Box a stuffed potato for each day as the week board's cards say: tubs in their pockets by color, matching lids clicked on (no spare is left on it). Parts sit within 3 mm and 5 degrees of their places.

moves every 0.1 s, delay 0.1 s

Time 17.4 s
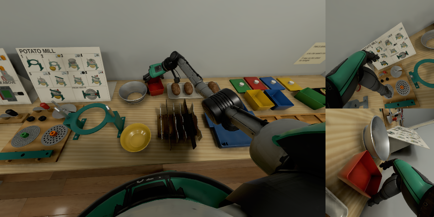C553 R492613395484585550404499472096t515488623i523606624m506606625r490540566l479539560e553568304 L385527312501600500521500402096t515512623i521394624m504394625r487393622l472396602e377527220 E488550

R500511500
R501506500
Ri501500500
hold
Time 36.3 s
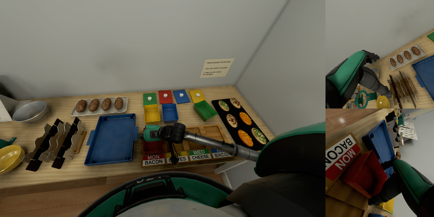C551 R491635315494586551400499490096t515490623i524605624m506605625r490540566l479539559e597588267 L384528316501600500521500402096t515512623i521394624m504394625r487393622l472396602e378535229 E488550

R501483500
R501473500
R500468504499500499500t500499500i500501499
R498477521493500498500t500496500i500503499
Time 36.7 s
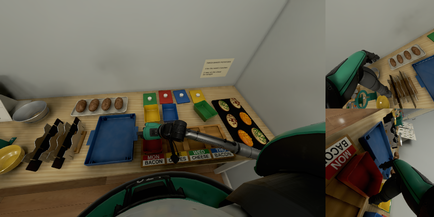C551 R491626315494586551400500490096t515493624i523602626m506605625r490540566l479539559e597586270 L384528316501600500521500402096t515512623i521394624m504394625r487393622l472396602e378535229 E488550

R496490538486499498500
R495500549483499498500
R495505551482499498500
R495507551482499498500
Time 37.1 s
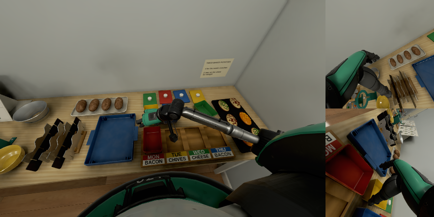C551 R489623328497593537401501489096t515489623i523604625m506605625r490540566l479539559e591583282 L384528316501600500521500402096t515512623i521394624m504394625r487393622l472396602e378535230 E488550

R495507549483499498500
R496506544484499498500
R497507538487500498500
R498509528491500499500
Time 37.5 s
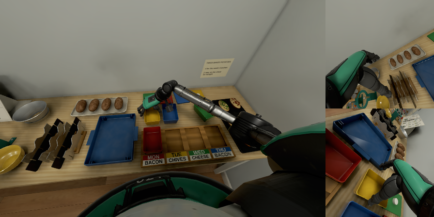C551 R487626347499599511401501487096t515489623i523605625m506605625r490540566l479539559e575579295 L384528316501600500521500402096t515512623i521394624m504394625r487393622l472396602e378535229 E488550

R499509518494500499500
R500506508
hold
hold
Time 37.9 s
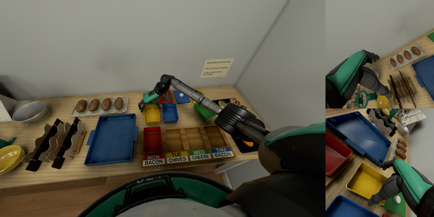C551 R487629355501600500401501486096t515489623i523605625m506605625r490540566l479539559e566576300 L384528316501600500521500402096t515512623i521394624m504394625r487393622l472396602e378535229 E488550

R501500500
R501501500500500500500
R500506499500500501500
R500511498
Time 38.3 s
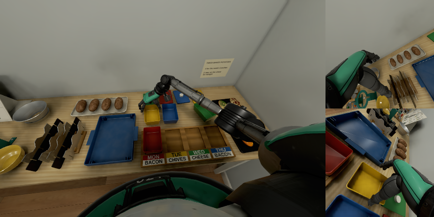C551 R487630355501600501401501486096t515489623i523605625m506605625r490540566l479539559e566576300 L384528316501600500521500402096t515512623i521394624m504394625r487393622l472396602e378535229 E488550

R500513498500500501500
R500514498
R500512499
R500509500
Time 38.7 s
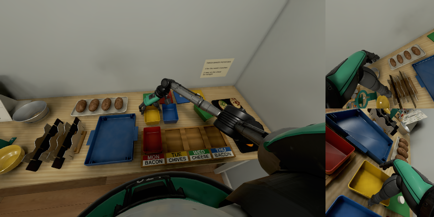C551 R487635354500600501401500486096t515489623i523605625m506605625r490540566l479539559e565578298 L384528316501600500521500402096t515512623i521394624m504394625r487393622l472396602e378535229 E488550

hold
R500501500
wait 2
Rt500508501i500495501m500495500
hold
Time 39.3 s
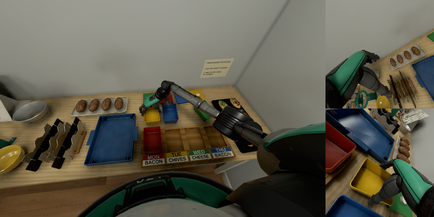C551 R487638354500600501401500486096t515489623i523605625m506605625r490540566l479539559e564578298 L384528316501600500521500402096t515512623i521394624m504394625r487393622l472396602e378535229 E488550

Rt500502501i501500500m500495500
Rm500495500
Rm500495500
Rt500504501m501500500
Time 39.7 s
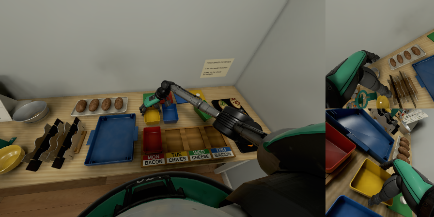C551 R487638354499600501401500486096t515489623i524603625m506599625r490540566l479539559e564578298 L384528316501600500521500402096t515512623i521394624m504394625r487393622l472396602e378535229 E488550

Rt500510502i500498500m500498500
Rt500515503i499495501m500495500r500500497l500500497
Rt500518503i499493502m500491500l501500497
Rr500500497
Rr500500497l501501498
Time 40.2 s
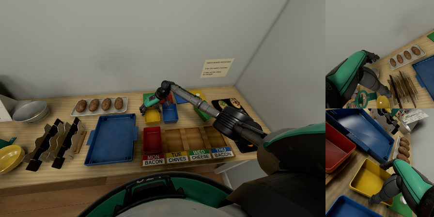C551 R487638354499600501401500486094t515491624i524602626m506598625r490540563l479539557e564578298 L384528316501600500521500402096t515512623i521394624m504394625r487393622l472396602e378535229 E488550

Rr500500497l500500498
R500498500r500500497l500500498
R500494500r500500497l500500498
R500488500
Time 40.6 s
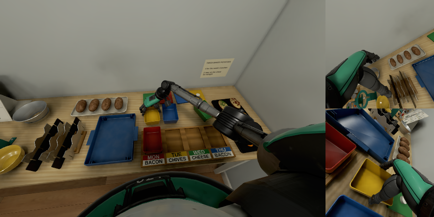C551 R487637354500600501401500486093t515492624i524602626m506598625r491540560l479540554e564578298 L384528316501600500521500402096t515512623i521394624m504394625r487393622l472396602e378535229 E488550

R500481500t501517503r500501498l500501498
R500473499
R501464499
R506465492r499501499l500501499
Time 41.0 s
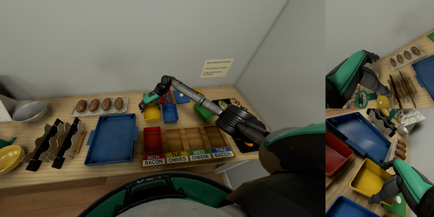C551 R487625354500600501401500487093t515492624i524602626m506598625r491540558l479541552e567576299 L384528316501600500521500402096t515512623i521394624m504394625r487393622l472396602e378535229 E488550

R517474479
R526486467499501500500
R531494462t500516503i500494502m499492501r500501499
R532499460499501500500
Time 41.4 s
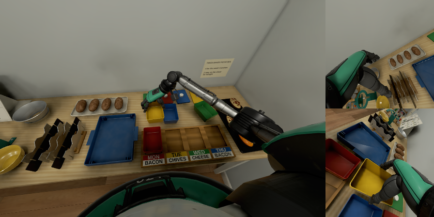C551 R496618343499600501401500488093t515492624i524602626m506599625r490541557l478542551e583578293 L384528316501600500521500402096t515512623i521394624m504394625r487393622l472396602e378535229 E488550

R532501460
R531501459r500502499
R531500460499501500500
R531501460
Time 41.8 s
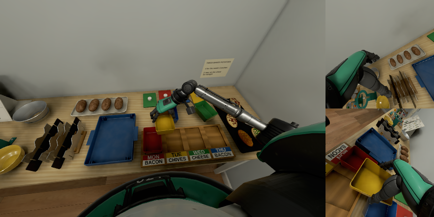C551 R508618328499600501401499489093t515492624i524602625m506599626r490543556l478542551e597577285 L384528316501600500521500402096t515512623i521394624m504394625r487393622l472396602e378535229 E488550

R531504461499501500500
R525512469
R514524483
R505528494
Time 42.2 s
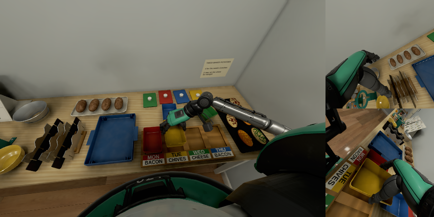C551 R520623313499600501400499490093t515492624i524602625m506599626r490543556l478542551e613570271 L384528316501600500521500402096t515512623i521394624m504394625r487393622l472396602e378535230 E488550

R500524499
R499515501
R500507500
hold
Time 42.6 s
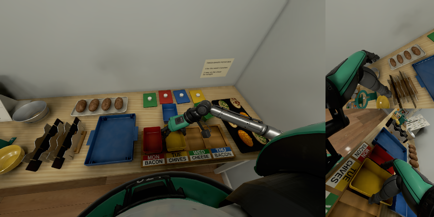C551 R520631312499600500400499490093t515492624i524602625m506599626r490543556l478542551e612572270 L384528316501600500521500402096t515512623i521394624m504394625r487393622l472396602e378535229 E488550

hold
hold
R502500502500501500500t499515503i500493502m500491500
R503502503
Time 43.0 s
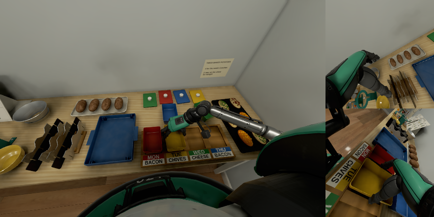C551 R520631313499600501400499490094t515492624i524602625m506599626r490543556l478542551e612573270 L384528316501600500521500402096t515512623i521394624m504394625r487393622l472396602e378535229 E488550

R503504502500501500500
R501504501
R500505500
R500505500
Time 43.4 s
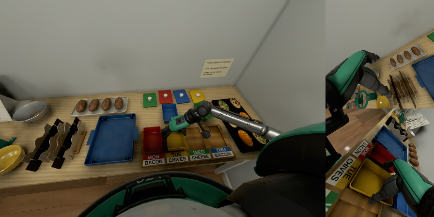C551 R521633313499600501400499491094t514491624i524602626m506599625r490543556l478542551e612573269 L384528316501600500521500402096t515512623i521394624m504394625r487393622l472396602e378535229 E488550

R500505500
R500504500
hold
R500501499
